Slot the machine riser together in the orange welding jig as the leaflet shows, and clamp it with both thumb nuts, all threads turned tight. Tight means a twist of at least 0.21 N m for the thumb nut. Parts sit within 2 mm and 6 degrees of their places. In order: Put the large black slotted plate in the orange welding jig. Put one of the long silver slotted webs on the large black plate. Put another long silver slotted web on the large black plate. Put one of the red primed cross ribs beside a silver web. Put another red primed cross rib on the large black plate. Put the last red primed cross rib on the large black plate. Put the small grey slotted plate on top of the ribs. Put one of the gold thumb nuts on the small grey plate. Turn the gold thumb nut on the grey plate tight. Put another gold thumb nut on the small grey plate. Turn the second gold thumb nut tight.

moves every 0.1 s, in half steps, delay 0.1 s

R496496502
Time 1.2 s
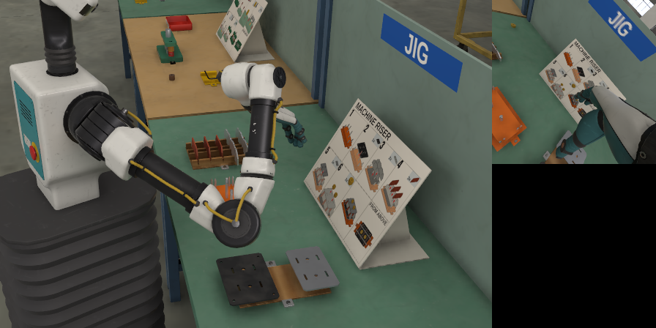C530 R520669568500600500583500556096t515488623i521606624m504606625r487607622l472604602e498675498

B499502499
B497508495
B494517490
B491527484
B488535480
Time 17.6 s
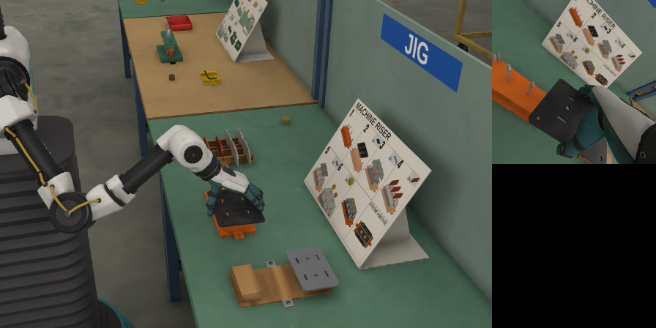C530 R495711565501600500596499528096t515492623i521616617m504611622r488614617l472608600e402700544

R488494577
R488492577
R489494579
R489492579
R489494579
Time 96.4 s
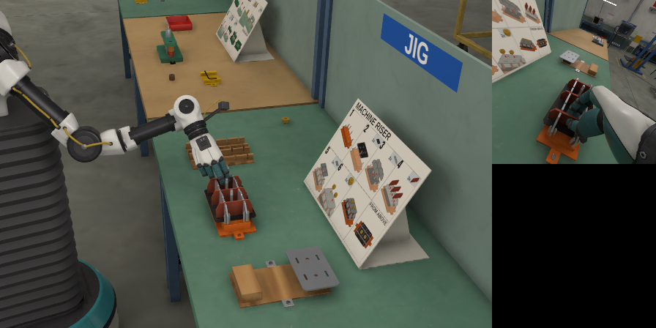C530 R488721615533594499526490404003t515537624i524556625m507555626r490543556l478541551e388701632

R498494501t500498500i500503500m500503500
R497494499500500500500m500503500r500500501
R497494499i500502500
R497482499i500502500
R497462499i500503500m501502500
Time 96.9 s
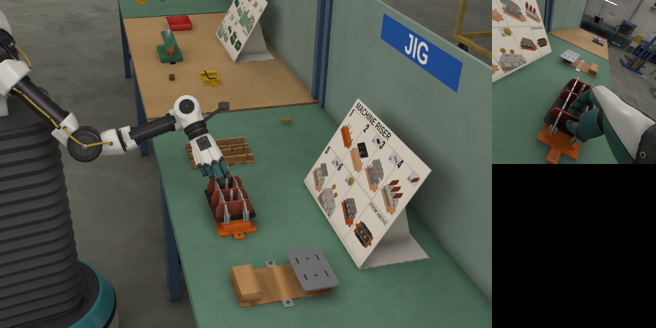C530 R488721615532595499526490404008t515535624i523558625m506559625r490542557l478541551e389701632

R499440498
R498428501i500500501m501502500
R499428503i500499500m500502500r500499501l500499501
R498442501t500499500i500499500r500498504l500499503
R498462501m499500500r500499504l501498506
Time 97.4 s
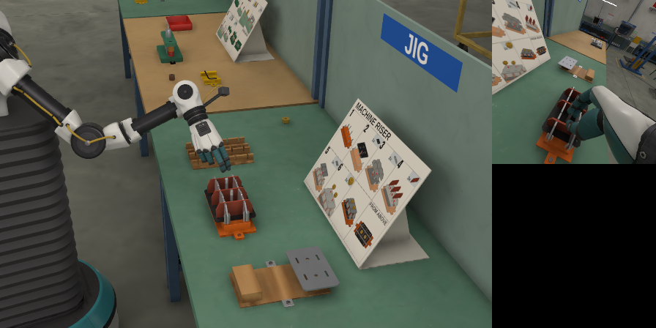C530 R488706615533595499526490404010t515535624i523560625m507561625r490542557l478541551e393697632

Rt500498500i500501500r500499503
Rr500500502l500500503
Rr500500502l500500503
Rr500500502l500500502
Rr500500502
Rr500500502l500500501 B502494500
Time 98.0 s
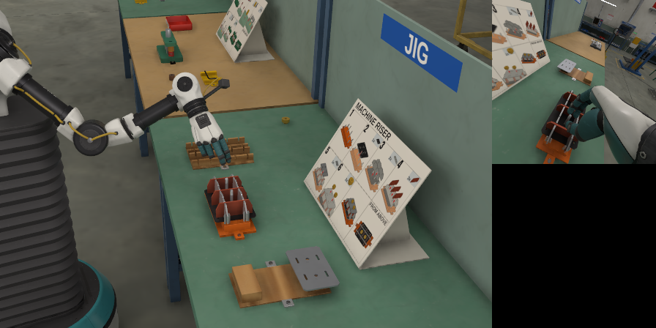C530 R488703615533595499526490404012t515533624i523560625m506561625r490541563l478539558e394696632

Rr500500502 B506484500
R501498497r500500502 B510471501
B515460501
B518450501
B521444501
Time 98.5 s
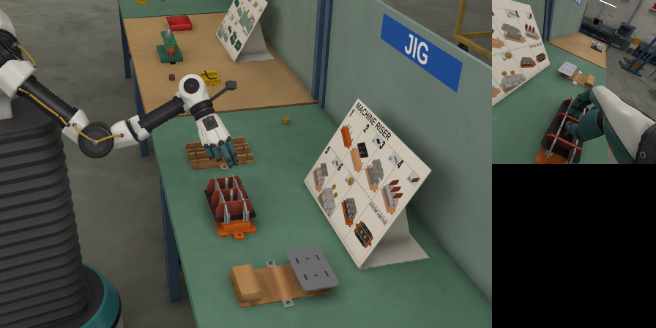C530 R498703606533594499526490404012t515533624i523560625m506561625r490541565l478539559e406696620

B522439501
B523437501
B523436501
B522439501
B520445501
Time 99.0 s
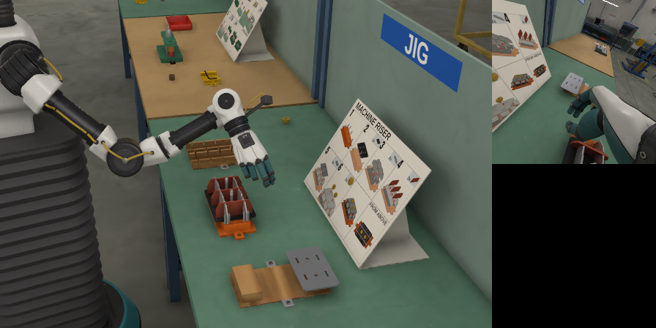C530 R522703582533595500527490404012t515533624i523561625m506561625r490541566l478539559e430696596

B517453501
B514461501
B510473501
B505486500
hold
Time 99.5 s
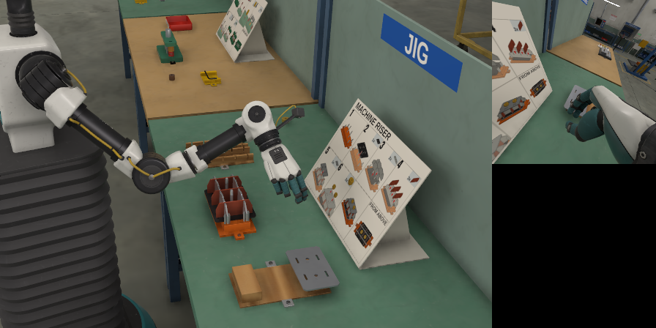C530 R537704567532595500527491404012t515533624i523561625m506561625r490541566l478539559e442696584

hold
hold
hold
hold
hold
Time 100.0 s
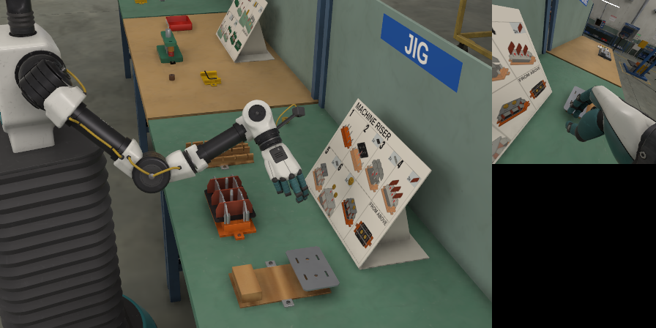C530 R537703567533595499527490404012t515533624i523561625m506561625r490541566l478539559e443696583

hold
hold
hold
hold
hold
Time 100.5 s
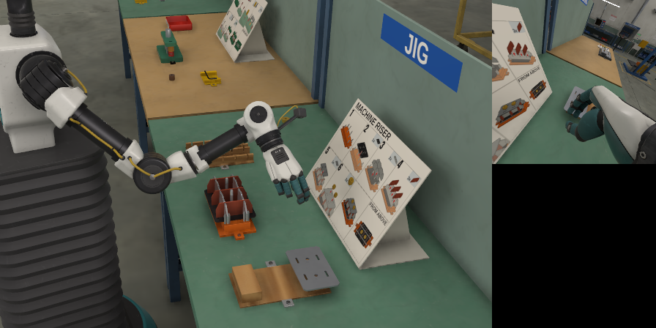C530 R538703567533595500527490404012t515533624i523561625m506561625r490541566l478539559e443696583

Rt500495502i501507502m500503501r500499501
Rt499482503i500520503m500514503r500497512l501498505
Rt500468501i499536501m499526503r498512541l501500526
Rt500464498i498537497m498537500r496547554l497524546
Rt501471496i497525496r496565542l492560539
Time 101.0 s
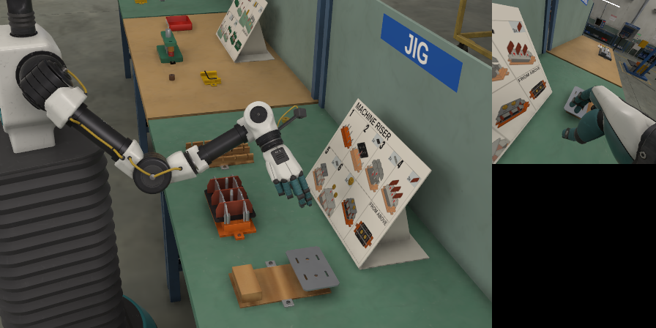C530 R538703567533595500527490404070t515505626i523594627m505586628r488550606l479539586e443696583

Rm499519497r499548517l490562518
Rm499510498r501523500l495542497
Ri500501500r501511498l500514495
Rl502505497
hold
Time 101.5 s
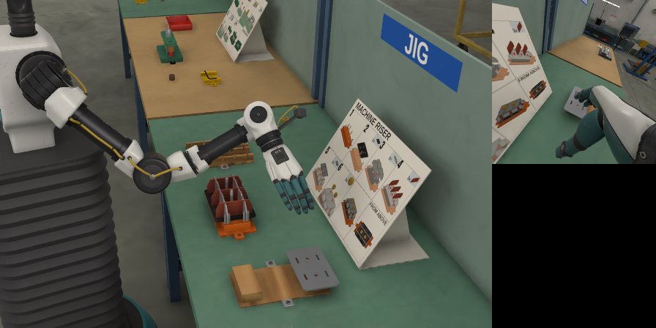C530 R538703567533595500527490404096t515488623i521606624m504606625r487604622l471602603e443696583

Rl500502499
hold
Rl499503498
R497496499
R499496494498492501500
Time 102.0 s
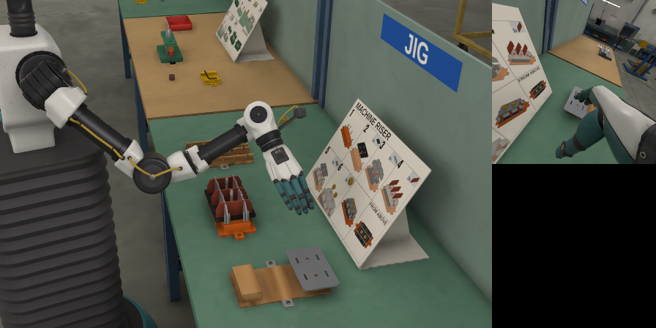C530 R538703567533595500527490404096t515488623i521605625m504607625r487607622l472604602e443696583

R499496487496484502500
R498498480496476505500l501499501
R500498475496470505500
R502498471496466505500l500499501
R501498470494464506500l500501500
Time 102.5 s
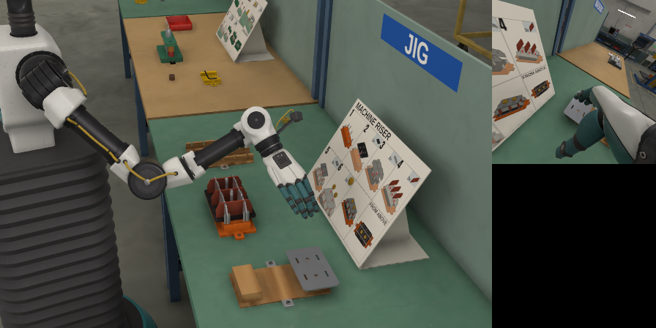C530 R538704562529596503548488413096t515488623i521605625m504607625r487607622l472603603e440696573

R501498470495462507500
R501500470495462507500
R503498469494462506500
R503498469494462506500
R501498468494462506500
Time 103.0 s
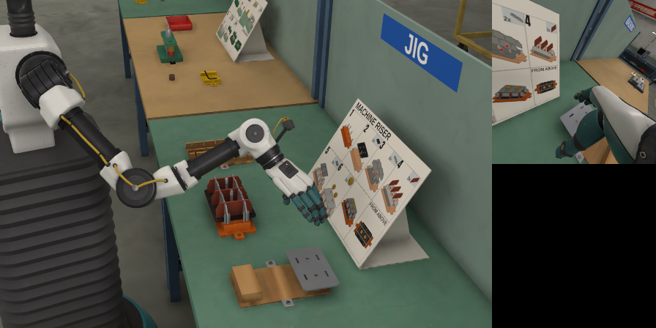C530 R540705554521598506574488434096t515488623i521605625m504607625r487607622l472603603e436693558

R501498468494462506500
R501498470494462506500
R503498469494462506500
R503498469494462506500
R503498469494462506500
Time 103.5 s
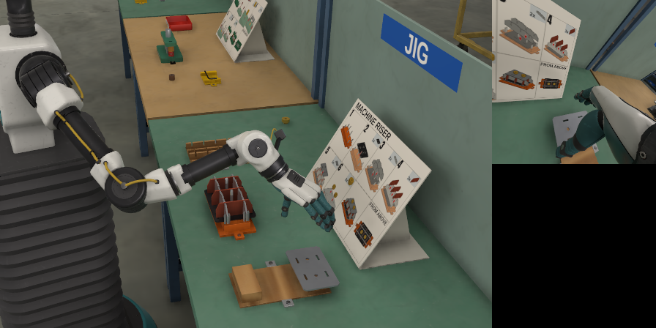C530 R541705545513599506593490464096t515488623i521605625m504607625r487607622l472603603e434685546

R501498470494462506500
R502498471494462506500
R501500470494462506500
R503504469495462507500
R503510469492462507500
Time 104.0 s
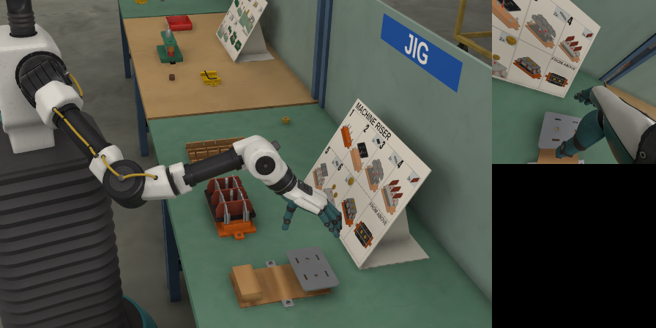C530 R542707537505600504600495497096t515488623i521605625m504607625r487607622l472603603e437678543

R503520473494462506500
R501540477494466506500
R500554479496472505500
R497560490496484502500
R496548497497494499500
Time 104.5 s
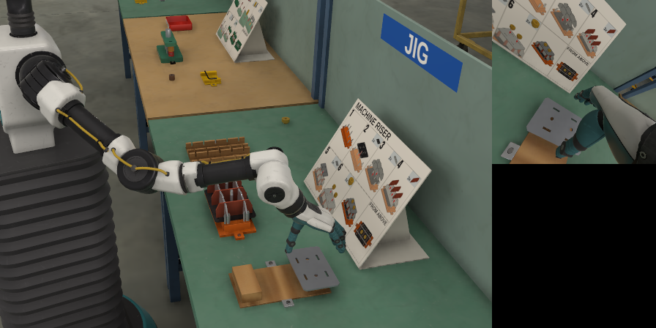C530 R543718531500600501597500523096t515488623i521605625m504607625r487607622l472603603e444674550

R494526501
hold
hold
hold
hold
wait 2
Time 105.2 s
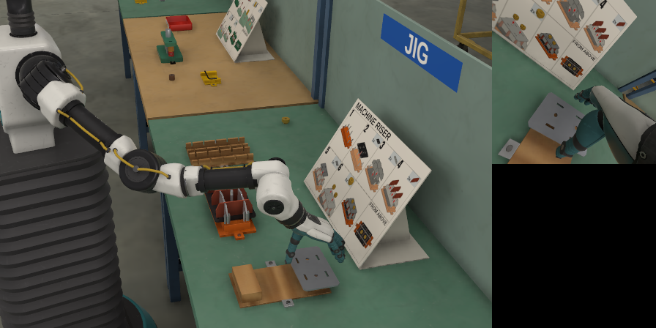C530 R543722531500600500597500524096t515488623i521605625m504607625r487607622l472603603e444676550

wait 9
R495514503
R495532503499500503500
R495538503
R497528504500500500500
R495514503
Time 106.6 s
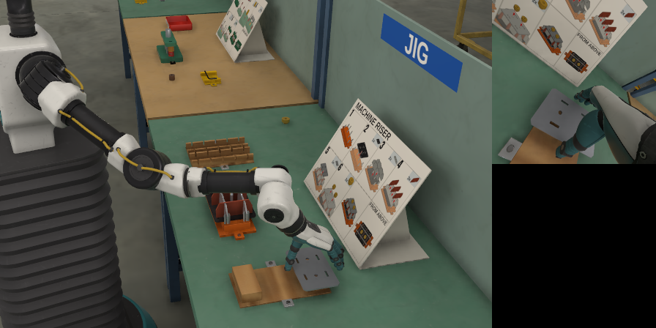C530 R543729531499600500597501524096t515488623i521605625m504607625r487607622l472603603e446676554

hold
hold
hold
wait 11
Rt500510502i500495501m500495500r500495500l500496502
Rt500511502i500495501
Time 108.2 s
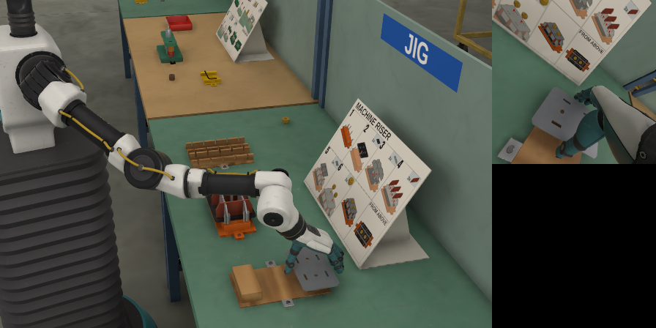C530 R543730531499600500597501524096t515488623i521604625m504607625r487607622l472603603e446676554

Ri500496500m500495500l500496502
Rt499501500i500505499m500495500r500496500l500495502
Rm500495500r500496500l499495502
Rm500495500r500496500l499494502
Rm500495500r500496500l499494501
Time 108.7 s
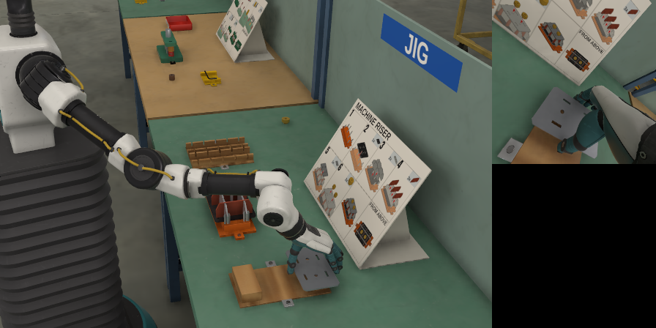C530 R543730531499600500597501524090t515495624i521601626m504598625r488599622l473590609e446676554

Rm500495500r500496500l500497500
Rm500495500r500496500l500500499
Rt500509501i500499500m500499500r500500499l499512496
Rt501525502i500491502m500496500r500498500
Rt501538499i500484503m500492500r500496500
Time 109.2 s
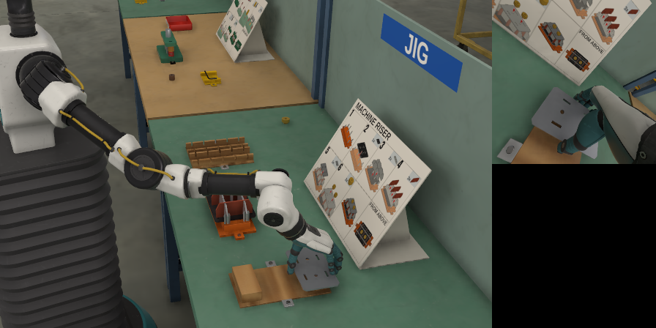C530 R543730531499600500597501524086t515496624i521600626m504595625r487596621l473587610e446676554

R493494504t501540498i500485502m500490499r500493501
Ri499484502m500489499
hold
R495494503
R495490503
R495480503
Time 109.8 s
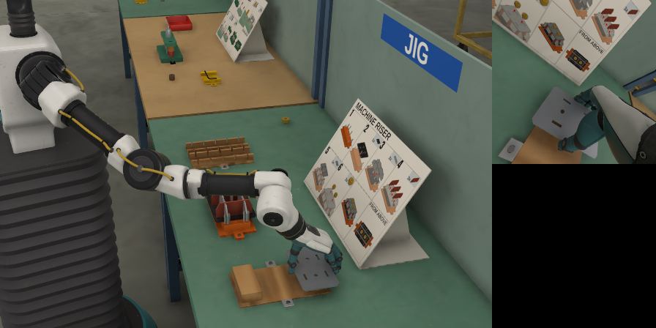C530 R543730531499600500597501524083t515498625i520598626m503594625r487595622l473593608e446676553

R494464501
R496442500
R493424504
R489410522
R482412542
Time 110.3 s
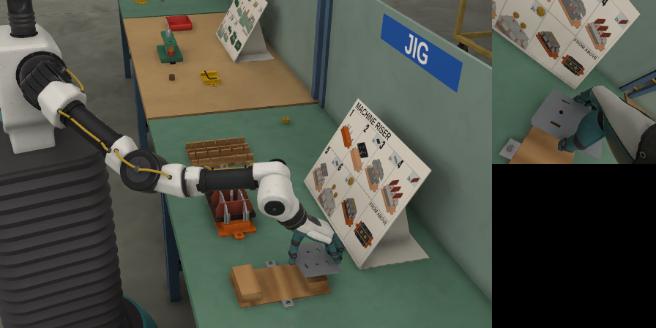C530 R543719531499600500597501524082t515498625i520597627m503594625r487595622l473593608e443676548

R474436569
R464464593
R458488606
R454494607
R445494603
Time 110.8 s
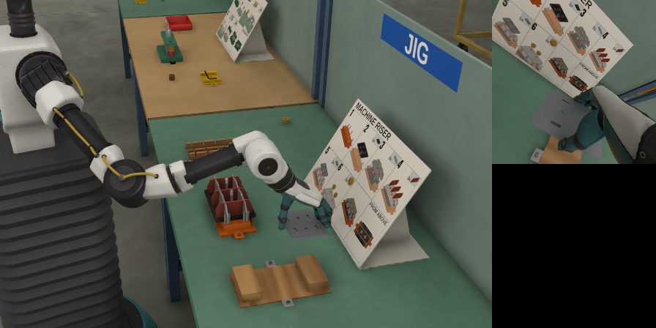C530 R535709552500600499597501524082t515498625i520597627m503594625r487595622l473594608e433681542

R439494597t500539497i500486502m502490499
R431494590
R427494588
R423494584
R421494585
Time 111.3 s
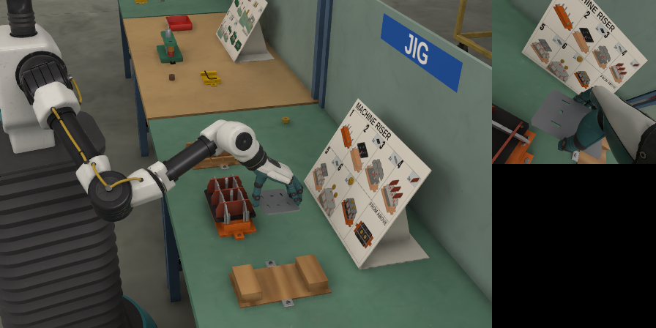C530 R518709575500600500597500524082t515498625i521597627m504594625r487595622l473594607e424686537

R418496584
R421494580
R422496577
R426498573
R444512556
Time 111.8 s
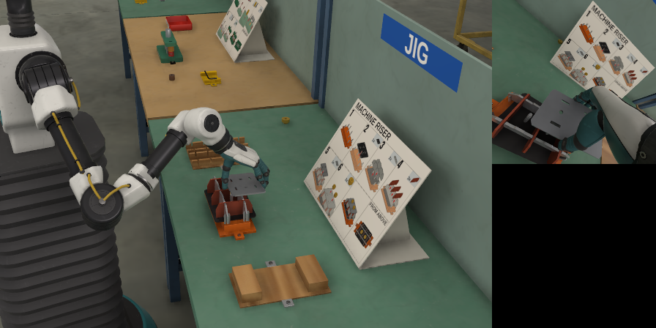C530 R498709595500600500597500523082t515498625i521597627m504594625r487595622l473594607e417701548

R464522538
R485518518
hold
hold
hold
